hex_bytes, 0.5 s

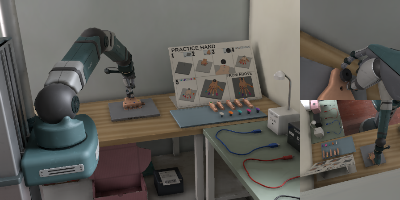R -132 536 1676, 0 100 0, 20 0 98, 8, tips -3 31 124, 33 63 125, 6 45 70. Base. Camera 591, -2 32 95, 100 6 0

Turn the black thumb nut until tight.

800800800800800800FFF88083680379E7AF7EC800800800800800800
